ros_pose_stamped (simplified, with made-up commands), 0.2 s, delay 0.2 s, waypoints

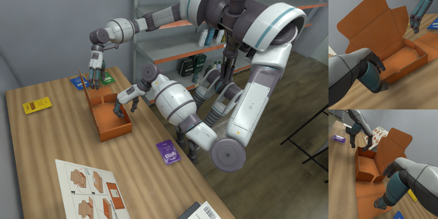R 610 -325 884, 10 22 -97, 60 76 24, 94, tips 22 1 153, 30 115 154, 6 116 154. L 561 -55 881, 1 1 -100, -100 9 -1, 40, tips 21 -28 153, 30 -88 154, 5 -89 154. Base. Camera 804 499 1562, -46 -51 -73, -83 54 14
right_pose: {position: {x: 0.6097, y: -0.3248, z: 0.8841}, orientation: {x: 0.324, y: 0.938, z: 0.121, w: 0.012}}
right_gripper: {position: 0.0942}
right_thumb: {thumb_x: 0.0217, thumb_y: 0.0008, thumb_z: 0.1530}
right_index: {index_x: 0.0299, index_y: 0.1151, index_z: 0.1543}
right_middle: {middle_x: 0.0057, middle_y: 0.1157, middle_z: 0.1544}
left_pose: {position: {x: 0.5611, y: -0.0550, z: 0.8814}, orientation: {x: -0.673, y: 0.739, z: -0.002, w: 0.008}}
left_gripper: {position: 0.0398}
left_thumb: {thumb_x: 0.0215, thumb_y: -0.0282, thumb_z: 0.1531}
left_index: {index_x: 0.0295, index_y: -0.0881, index_z: 0.1544}
left_middle: {middle_x: 0.0053, middle_y: -0.0886, middle_z: 0.1541}
base: {forward: 0.0000, left: 0.0000, turn_left: 0.000}

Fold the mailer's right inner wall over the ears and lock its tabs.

right_pose: {position: {x: 0.6102, y: -0.3268, z: 0.8862}, orientation: {x: 0.307, y: 0.943, z: 0.131, w: 0.010}}
right_gripper: {position: 0.0879}
right_thumb: {thumb_x: 0.0217, thumb_y: 0.0058, thumb_z: 0.1530}
right_index: {index_x: 0.0299, index_y: 0.1101, index_z: 0.1543}
right_middle: {middle_x: 0.0057, middle_y: 0.1116, middle_z: 0.1544}
left_pose: {position: {x: 0.5602, y: -0.0559, z: 0.8706}, orientation: {x: -0.671, y: 0.741, z: -0.002, w: 0.005}}
left_gripper: {position: 0.0358}
left_thumb: {thumb_x: 0.0215, thumb_y: -0.0312, thumb_z: 0.1532}
left_index: {index_x: 0.0295, index_y: -0.0851, index_z: 0.1544}
left_middle: {middle_x: 0.0053, middle_y: -0.0856, middle_z: 0.1541}
base: {forward: 0.0000, left: -0.0002, turn_left: 0.001}
